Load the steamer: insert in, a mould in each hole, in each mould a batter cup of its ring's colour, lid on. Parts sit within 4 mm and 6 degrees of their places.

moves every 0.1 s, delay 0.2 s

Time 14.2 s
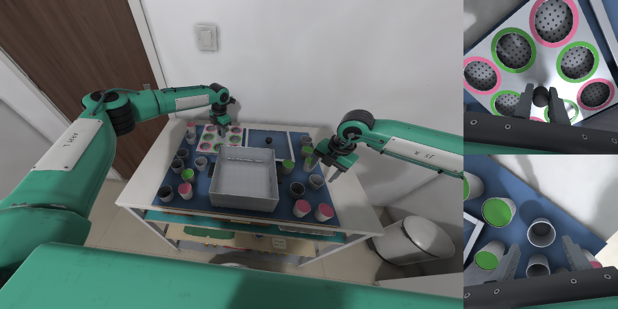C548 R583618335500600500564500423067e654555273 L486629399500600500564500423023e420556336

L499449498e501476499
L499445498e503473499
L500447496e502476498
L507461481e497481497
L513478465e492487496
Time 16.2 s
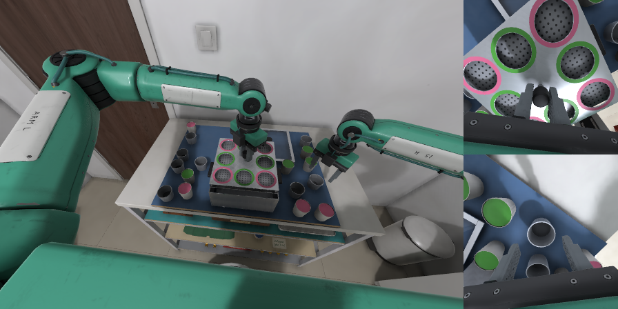C548 R583618335500600500564500423067e653555273 L513601336500600500564500423023e420533333

hold
R500505498 L498501498
R502512498 L499506496500501500500
R501516499 L499511497
R500516500 L499515498
R499515499 L498522499
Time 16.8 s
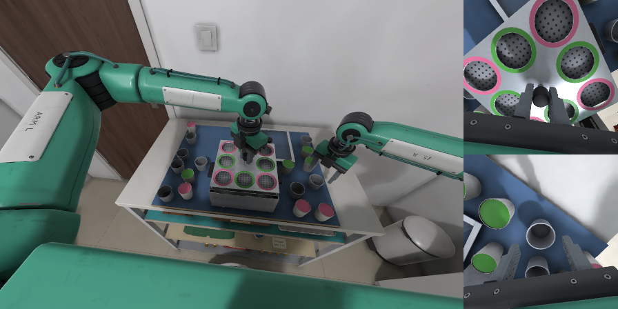C548 R584621334500600500564500423067e654557273 L513602335500600500564500423023e420535334

R499514499e499501503 L499529499
R499511499e498501502 L499532499e505516503
R499507499 L499528500
R499504499 L499518499
R499503499 L498510498
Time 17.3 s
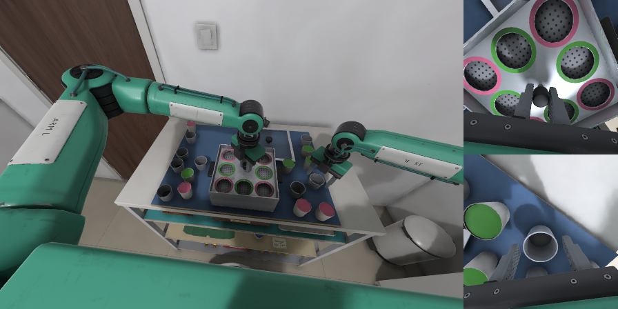C548 R584628335500600500564500423067e653558273 L513616335500600500563500423023e422541335

hold
hold
R498499499500500500483 L499500499500500500517
hold
R499499499
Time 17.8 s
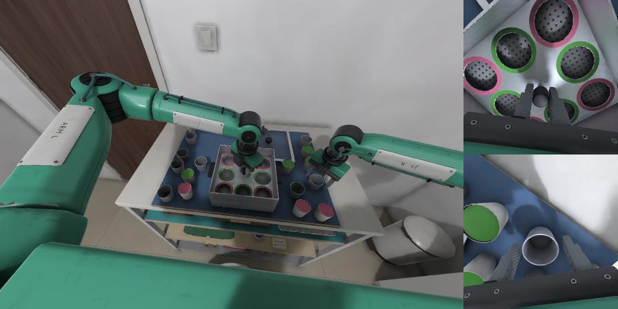C548 R584631335500600500564500423067e653559273 L513622335500600500563500423023e422545336

hold
R499497499 L499497499
R499488499501500500496 L499485499
R499475499 L498471499
R499463499500500500500 L497460499
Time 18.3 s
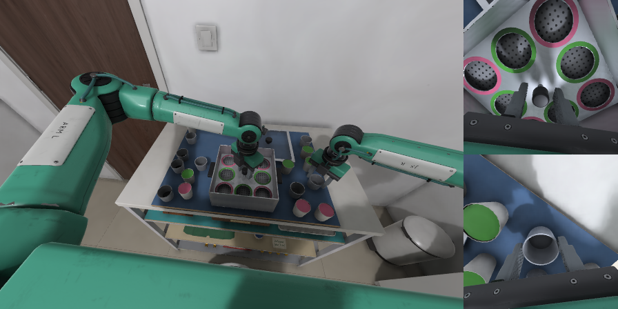C548 R584630335500600500564500423053e653559273 L513621335500600500563500423040e422545336

R497456498 L492457502e491479495
R491454496 L477470509e477483492
R482456494 L462487516
R469465491 L453497521
R460475488e487487523 L452499521500500500527
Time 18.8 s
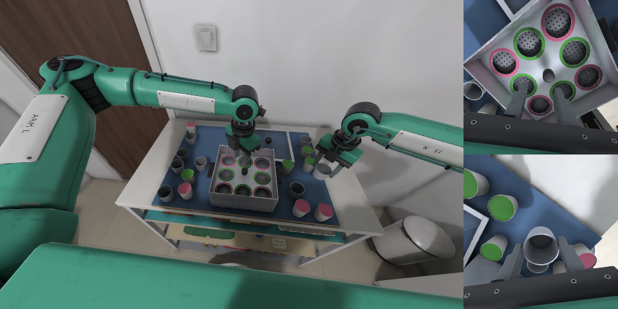C548 R581610334499600500564501423053e653553273 L506604338500600500563500423040e416536333

R455485486e482487528 L452501521
R454491485e479493531 L453502520
R453496485e476497533 L455507520
R452498486e473495534 L457512519
R452501486 L463521516
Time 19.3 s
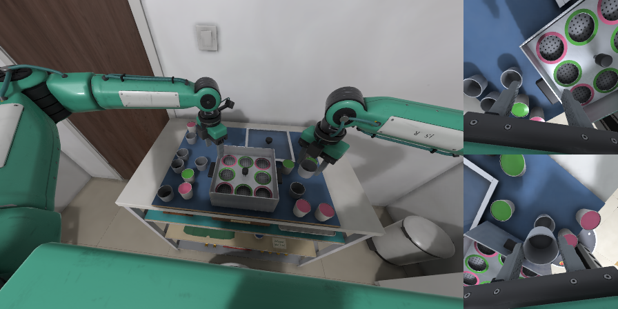C548 R560600327500600500564500423053e646547285 L482605349500600500563499423067e394538325

R453502486 L471526512
R456504486 L483526507
R461506487 L493522503e498508500
R472509490 L499512500
R482511493
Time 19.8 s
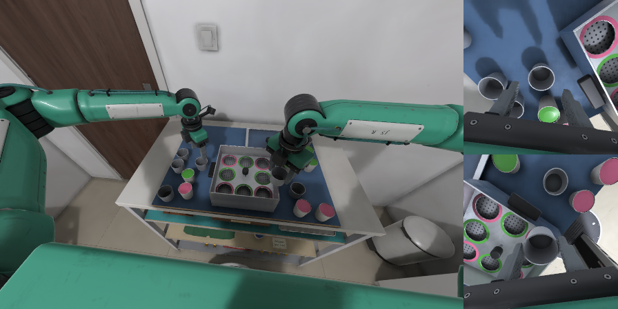C548 R536601319500600500564500423053e630545302 L467617355500600499563499423067e383545318

R491507496 L501499498
hold
hold
hold
hold
hold
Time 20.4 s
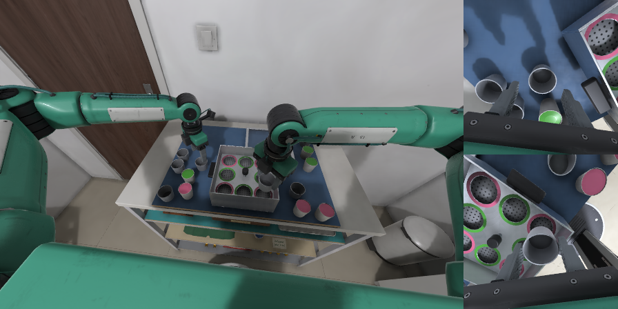C548 R529605317500600500564500423053e622547308 L467619355500600499563500423067e383546319

R502500499 L502499499
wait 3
L500499499
R500500498 L500500499
R499508498 L500507498
R499518498 L501515497
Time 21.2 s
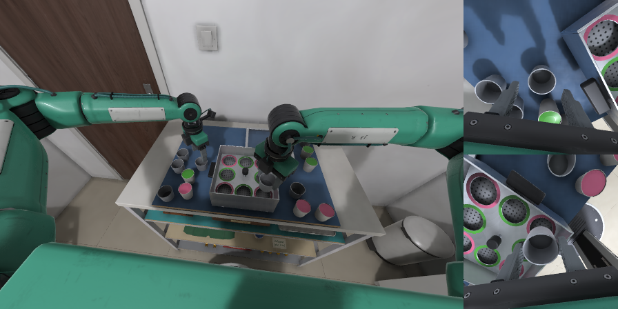C548 R529605317500600500564500423053e623547308 L467619355500600500563500423067e383546319

R499525498 L501520498
R500527499 L500520499
R500526499e499512501 L500516499501499500500
R500521499 L500512499e503505502
R500513499 L500508499
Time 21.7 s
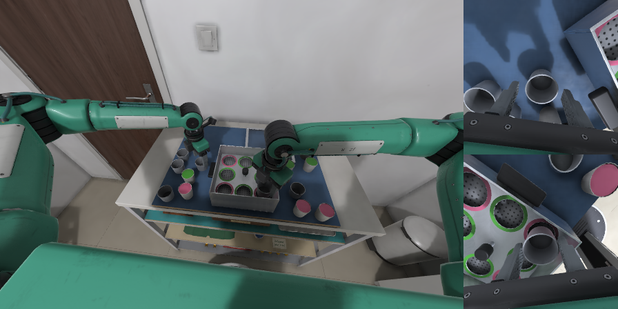C548 R529616317500600500564500423053e622553309 L467628355500600499563500423067e383550320

R500507499 L501503499
hold
L500499499
R500499499500500500510 L500499499500500500482
R500499499500500500504
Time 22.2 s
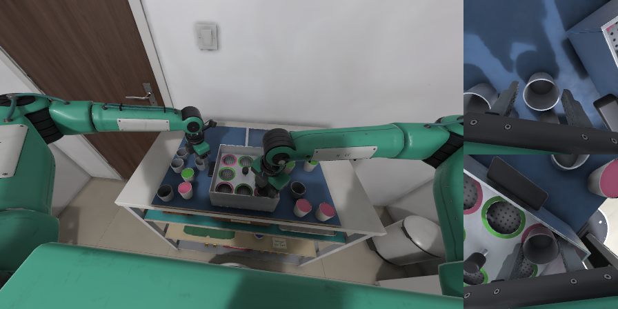C548 R529621317500600500564500423053e621555309 L467630355500600500564500423067e384550320

L500499499
R501499498
R501497498 L500497499
R501485499 L500488499
R501471500 L501476499
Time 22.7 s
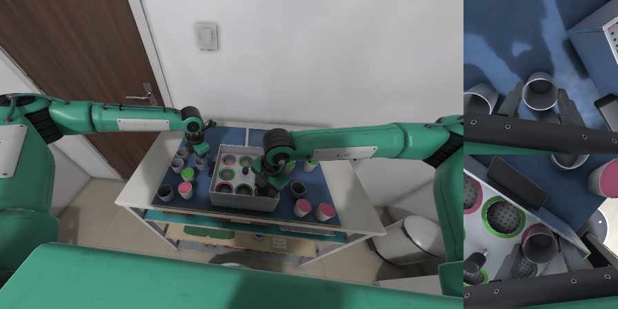C548 R529621317500600500564500423057e621555309 L467630355500600500564500423052e384550320

R504461503 L502469498
R509460508 L502468496
R520471521 L505467494500498500500e502485500
R529485533 L509468492e504483501
R534496538 L514470488500498500500
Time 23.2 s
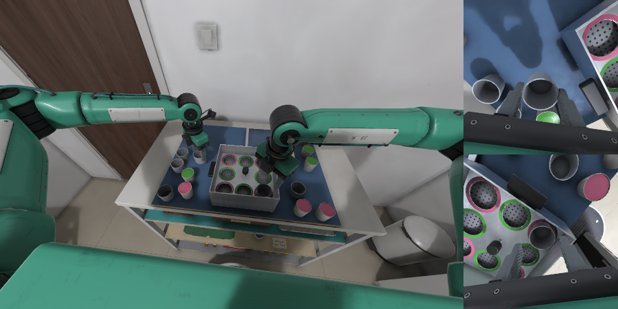C548 R531605320500600500564501423057e624547307 L468617354500600500564500423052e383546319

R535499538 L517473485500498500500
R535499538 L519477482500497500500
R534499538501500500510 L521482480
R533499538 L523487478499498500500
R534499539e503501497 L524490478499498500500
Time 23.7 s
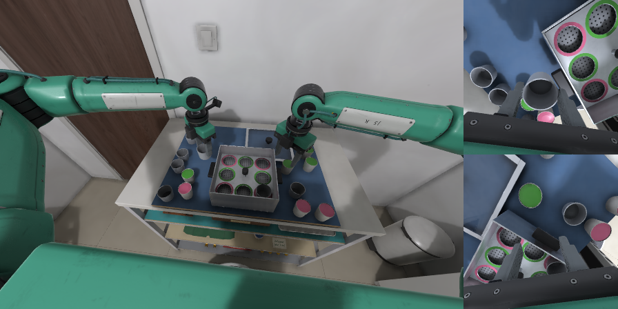C548 R549603341499600500564500423057e633548300 L476604347500600501568500427052e386539320

R534500539e501500499 L525493477500498500500
R533499539e499500501 L526496477500498500500
R533500538e496500504 L525498477500497500500
R533500538e495502505 L525499477
R533502538 L525500476500498500500e525493509
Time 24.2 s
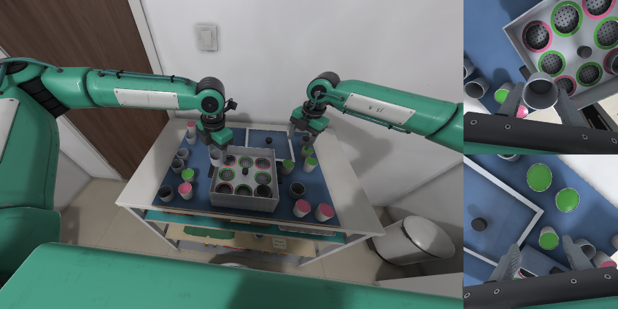C548 R567603363499600500564500423067e635548298 L490600336500600500571500429052e396535325

R533504539 L526501476500498500500
R532508538 L526502477500497500500
R531512537 L525503477
R526518532 L522505478499498499500
R521523526 L520507481499498499500
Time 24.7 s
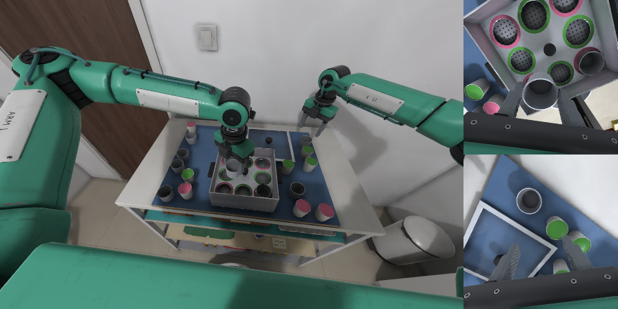C548 R584606384500600500564500423067e631550301 L503601324499600501574501433052e410532330

R513524517 L514509486500498499500
R506521508 L508509491
R501512502 L503505495500499500500
R498504499500500500500 L500501497
hold
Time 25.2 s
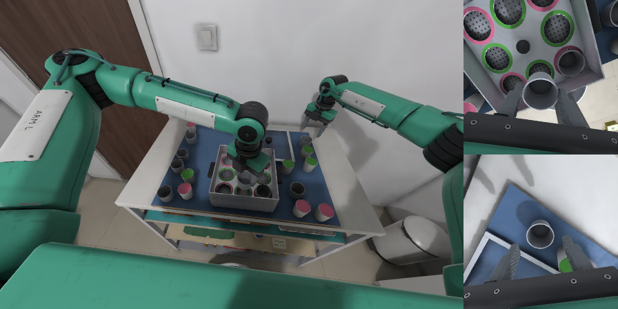C548 R593618395500600500564500423067e625556306 L512605317500600500576500435052e421533333

hold
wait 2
R498498499 L498499500
hold
R498498499 L498500499
hold
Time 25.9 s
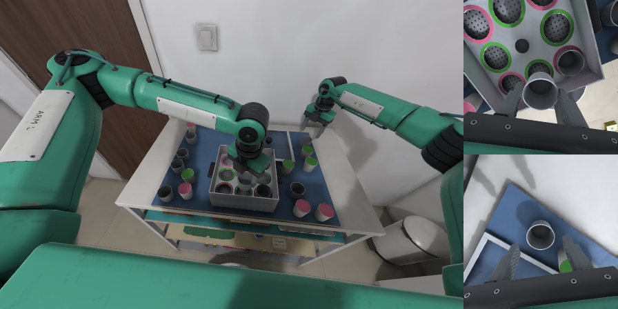C548 R593618395500600500564500423067e625556306 L512605317500600500576500435052e421533333

hold
L499499499
R499503498 L498504499
R498510498 L498513500
R498517498 L498522500
R499519499 L498527500e503514503
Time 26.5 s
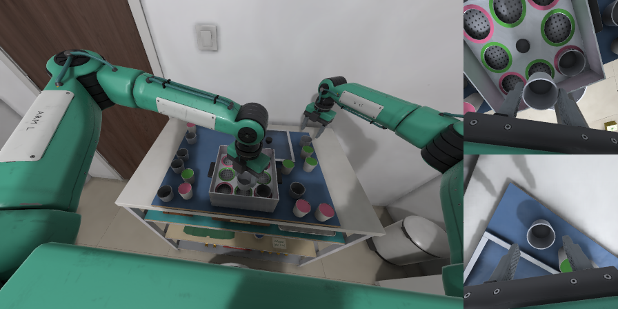C548 R593619395500600500564500423067e625557306 L511606317500600500576500435052e421534334

R499518499 L499527500
R499514499 L500524499
R499510499 L499518499
R499506499 L499510499
L499505499
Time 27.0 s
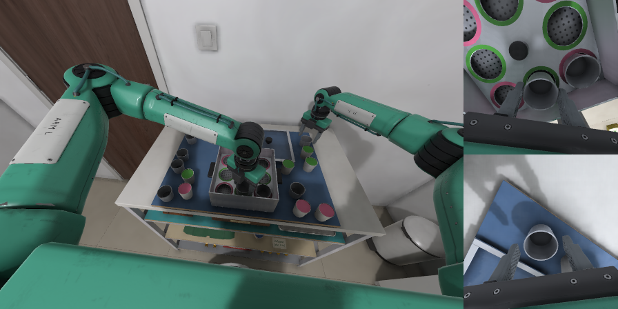C548 R592628394500600500564500423067e625561306 L511620317500600500576500435052e423541335

hold
hold
R500499499500500500482 L499499499500500500505
hold
hold
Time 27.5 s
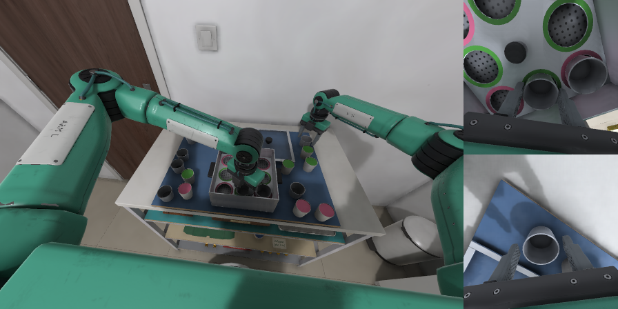C548 R592630394500600500564500423067e624562307 L511623317500600500576500435052e423543335

hold
R499497498 L499497499
R499487498 L499485499
R498474498 L498471500
R496462496500501500500 L491464509
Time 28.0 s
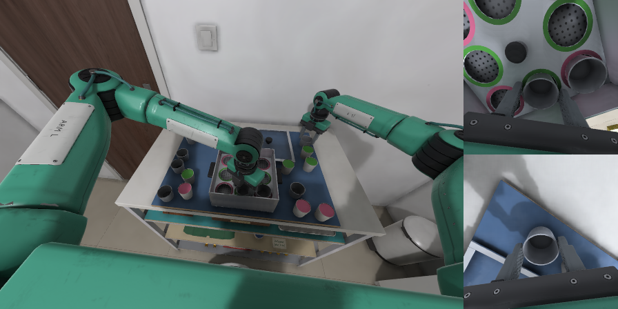C548 R592629394500600500564500423053e625561306 L511620317500600500576500435057e422542335

R492456492500502500500 L481465520500501500500e475481491
R484456486500503500500 L472476532500502500500
R477460479500503500500 L467488540500503500500
R471468473500504499500e506483494 L465496543500503500500
R467476469499504499500 L464498543501503500500
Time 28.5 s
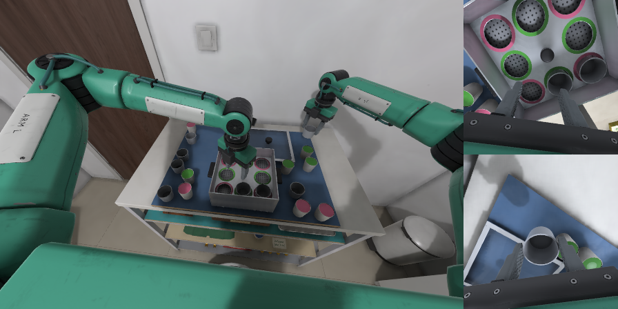C548 R588610390500600500561500421053e627554305 L502607328500600500575500434057e413535332

R465483466499504500500 L465500543501502500500
R463488465500504501500 L465500543500502500510
R463493464500504500500 L465499543500502500500e480504491
R462497464499504500500 L465499543501503500500e484503492
R462498464499504500500 L466499543501503500500e488504494
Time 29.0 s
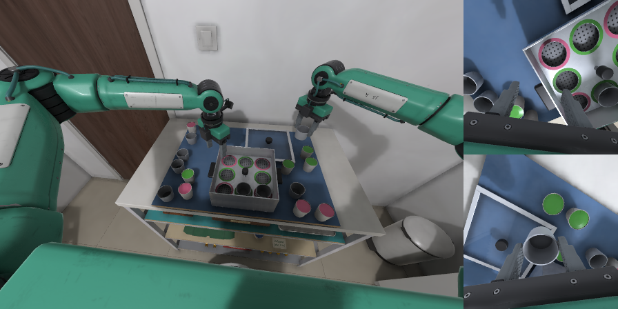C548 R569600371500600501554501416053e632547301 L482607354500600499571499430067e394539324

R462499464499503500500 L466500543501502500500
R462500464500503501500 L466501543501502500500
R463501464500504501500e490497508 L466502543501502501500
R463501464499504500500 L466505543501503501500
R463502465499504500500 L467509541500503500500
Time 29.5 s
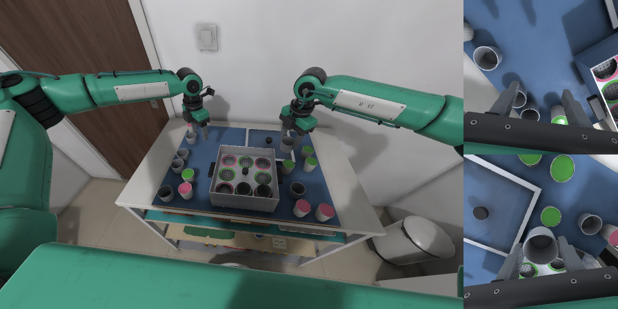C548 R551599354500600501549501413053e630546302 L465607375500600500568499427067e389541322

R465505467500504500500 L470515538500502500500
R469506470500503500500 L475519532501502500500e508510506
R477509477500503501500 L484521521
R485510484 L492520510501502501500
R493506491500501500500 L498512503
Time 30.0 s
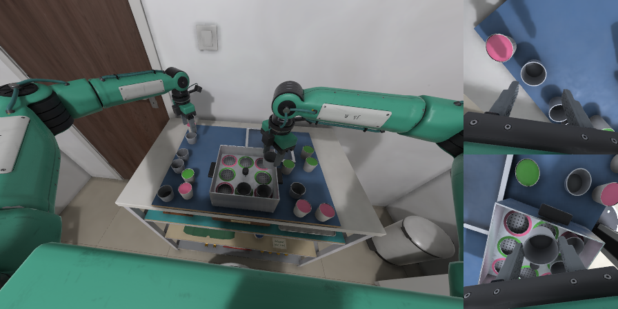C548 R533602336501600500543500410053e623545307 L449614395500600499565499424067e390546323

L501503500501500500500
hold
hold
hold
hold
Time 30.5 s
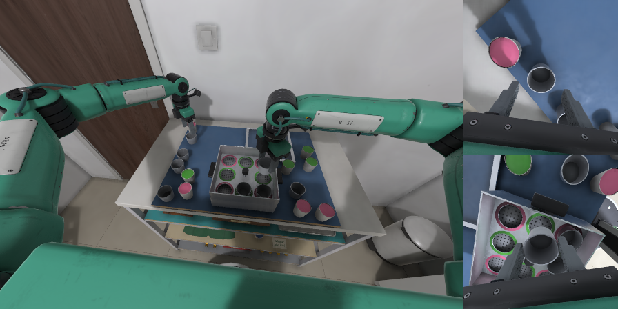C548 R530604334500600500542500409053e621546309 L448619397500600500564500423067e390548324

R501500499 L501498499
R502500499 L502498499
R502500499
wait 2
R501509500 L501507499
R502519500 L501515500
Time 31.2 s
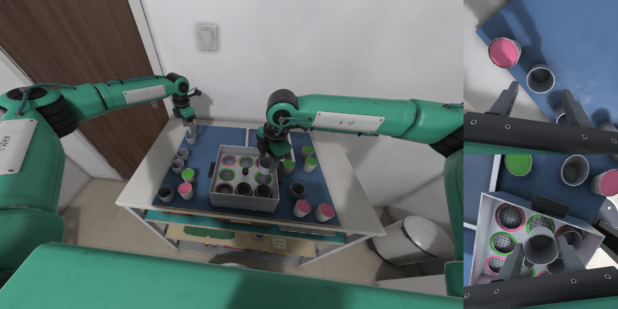C548 R531605334500600500542500409053e621546309 L448619397500600500564500423067e390548324

R502526500 L501520500
R501528499 L500520500
R500526499 L500517499
R500521499e500511501 L500512498
R500515498e499507501 L501507498
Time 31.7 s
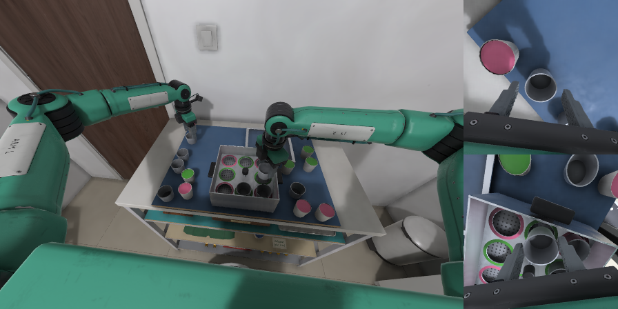C548 R531615334500600500542500409053e621552309 L448627397500600500564500423067e391553324

R500508499e499503501 L501504499
L500501499
hold
R501499498500501500510 L500499499500500500482
R501499498500501500504
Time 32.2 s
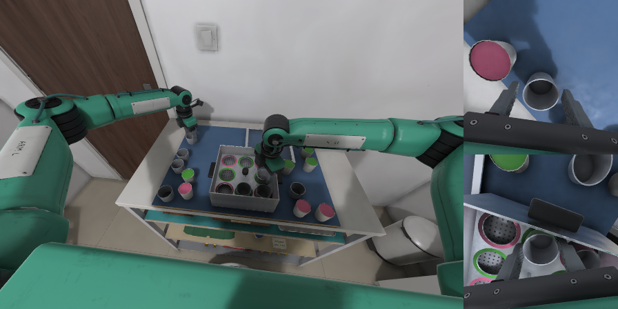C548 R531622334500600500542500409053e621555310 L448631397500600500564500423067e392555325

hold
hold
R500497499 L500496498
R500485499 L500487498
R501471499500499500500 L501475498e502488501
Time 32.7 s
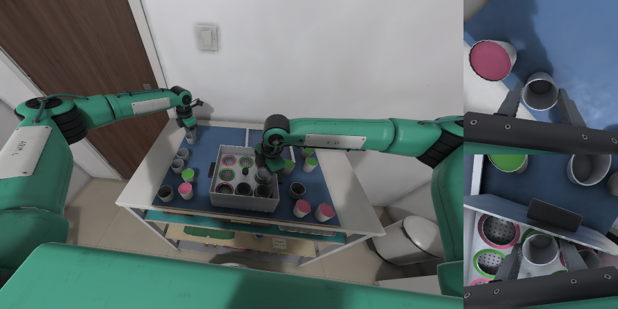C548 R531622334500600500541500409057e621555309 L448631397500600500564500423053e392555325

R504461497500498500500 L505463496500499500500e502481500
R509459495500496500500 L510456492500498500500
R521465492500495500500 L520457485500497500500
R534476488500494500509 L530463479500496500500
R543487486500493501500 L537471474499496501500
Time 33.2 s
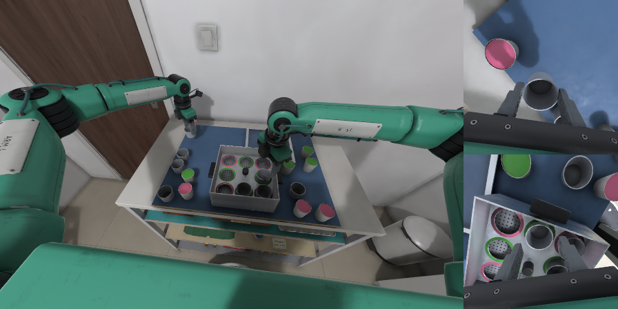C548 R533608334500600500544500410057e623548308 L450617396500600500565500424053e391547324

R545497485500493500500 L541479471499496500500e515487506
R543509485500494500500 L542487470500496500500e516488506
R538518486500494500500 L542491470500496500500
R528527489500493500500e519513476 L542496470500496500500
R518532493500493499500e511513486 L543497470500496499500
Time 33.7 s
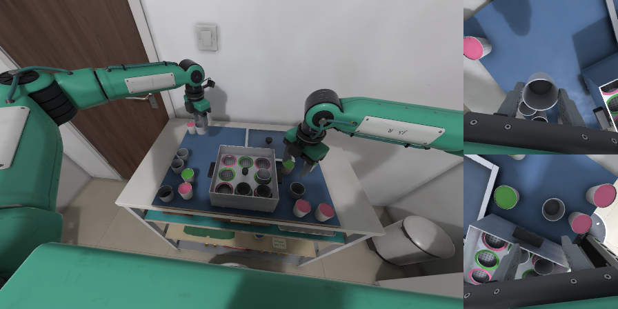C548 R554602328500600501554501416066e640547292 L469603383500600500571500429053e395539326

R509530497500495499500e504513495 L543498470499496499500
R503523499500496500500e501511499 L542499469499496500500
R500511499 L542499469500496500500
L541500469500496500500
R499499499 L539501471500496499500
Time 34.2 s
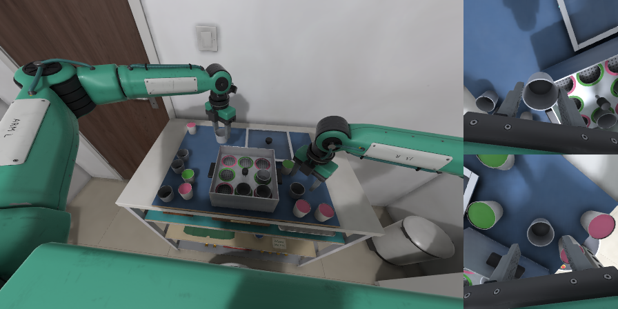C548 R563618325500600500563500422066e647555284 L493603368500600500576500435053e407537330

L536502474500495499500
L528505480500496500500e524499504
L519507485500497500500
L508504492
hold
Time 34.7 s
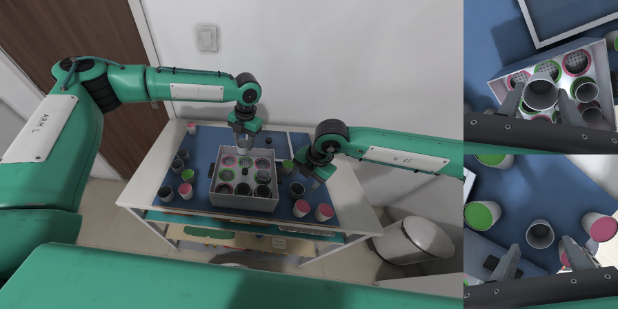C548 R563619325500600500563501423066e647555284 L512604354500600500581501441053e422536334

L498499499
hold
hold
hold
R498499499 L498500500
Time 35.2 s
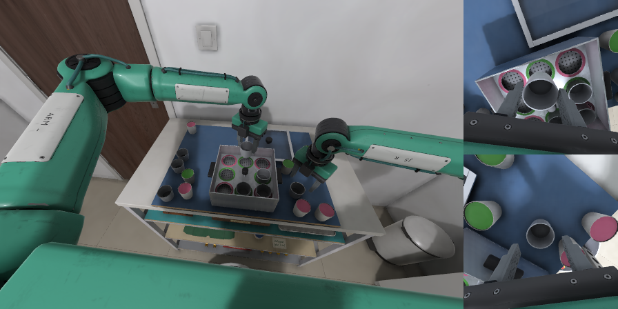C548 R563618325500600500563501423066e647555284 L515605352500600500582500442053e424536335

hold
hold
hold
hold
R499507499 L499508499
R499515499 L499519499
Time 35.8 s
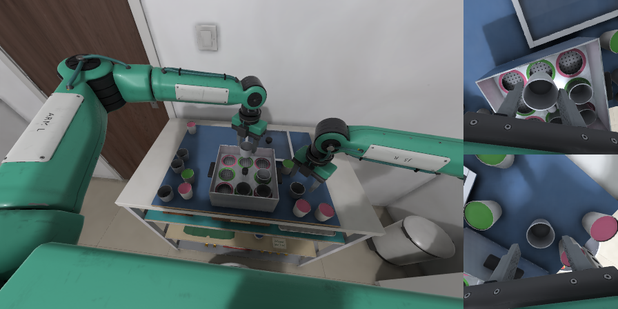C548 R563618325500600500563501423066e647555284 L515605353500600500582500442053e424536335

R499520500 L499527499
R500520500 L499528499
R499518499 L499526499
R499514498e497504503 L499522499e504511502
R499508499 L499514499
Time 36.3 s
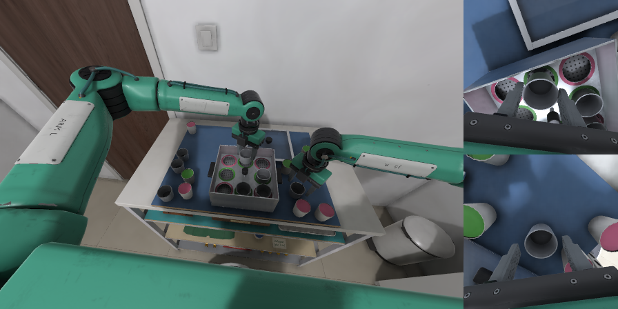C548 R563628325500600500563500423066e646559284 L515618352500600500581500442053e424543336

R499503500 L499508499
R499501499
hold
hold
R499499499500500499483 L499499499500500500510
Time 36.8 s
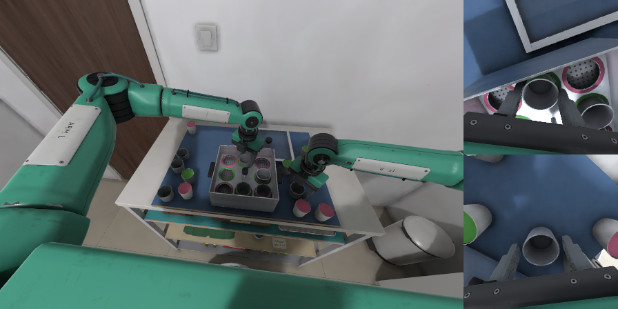C548 R563631325500600500563501423066e646560285 L515623352500600500581500442053e425545336

L499499499500500500504
hold
hold
R499497499 L499497499
R499487499 L499485499
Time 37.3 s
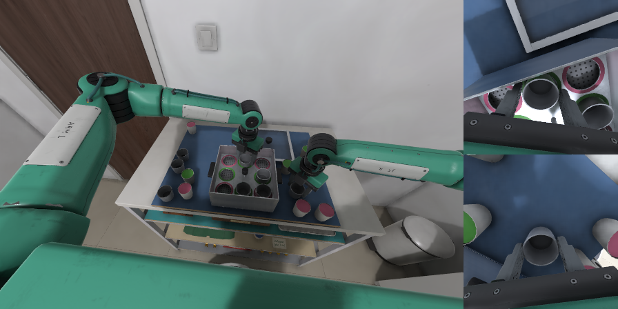C548 R563631325500600500563500423053e646560285 L515623353500600500581500442057e425545336

R499476499 L496472499
R499468499 L483469502
R497465500 L468474506e472488493
R493463504 L456483509500502500500e462491490
R490463507 L451491511500503500500e459495488
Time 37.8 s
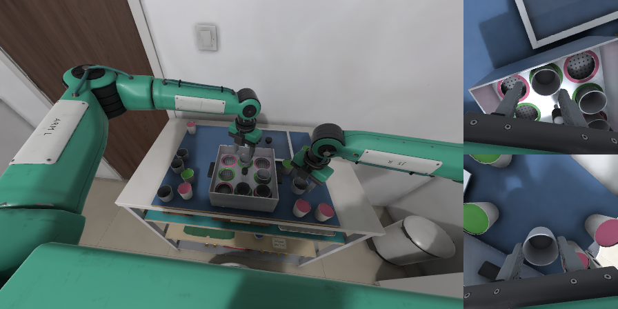C548 R562621325500600501563500423053e646556285 L510613353500600500581500442057e421541335

R487467510 L450496511500504500500
R483470514 L450497510500505500510
R478477518 L451498510500506500500
R475483521 L450499511500506500500e465502483
R473490523 L450500511500505501500
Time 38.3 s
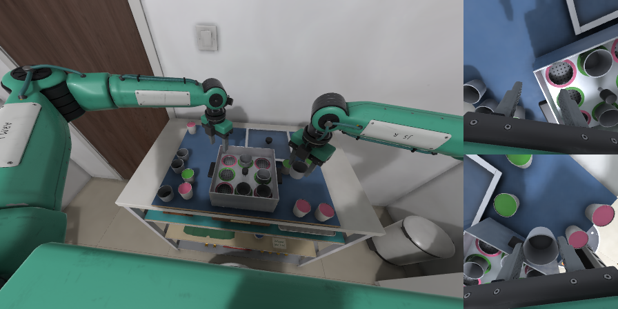C548 R556603331500600500563500423053e642548290 L485609359500600500577500436067e400539328

R472495524500500501500e473496526 L450501510500505501500
R472500524e472498525 L451504510500506500500
R473502524e471500524 L453506510500506500500
R474505522e472503522 L456510509501505500500
R477506520e476504518 L462514508501505501500
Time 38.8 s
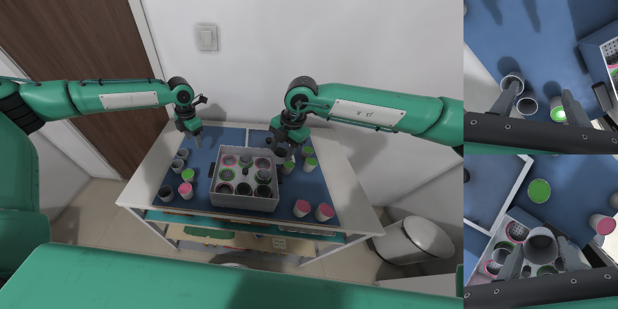C548 R541600343500600500563500423053e629545303 L459610365500600500570499428067e381541317

R484509514 L474517505500505501500
R492510508 L486517502500504500500
R498507503 L495510500
L500502499
hold
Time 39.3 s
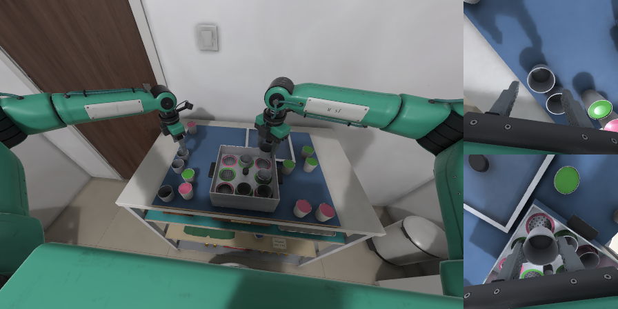C548 R532605351500600500563500423053e618547311 L444619367500600500564499423067e372546310

hold
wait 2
L501499499
R502499498 L502499499
hold
hold
